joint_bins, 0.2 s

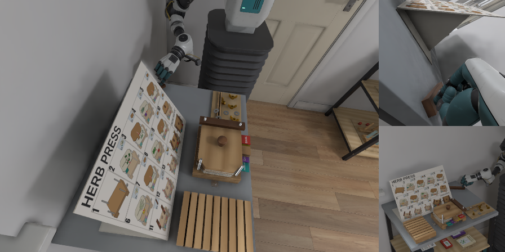R joints -41 29 130 -54 -46 58, 315 -369 25, 40 -52 -76, 87 -6 49, 0, tips 21 44 80, 19 41 121, 6 44 75, -10 40 67, -22 38 60. Torso joints 281. Base. Camera 973 -254 608, -59 4 -80, -4 100 8

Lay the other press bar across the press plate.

121 129 131 128 147 124 0 128 128 128 128 128 128 128 128 128 128 128 128 128 128 128 128 128 128 128
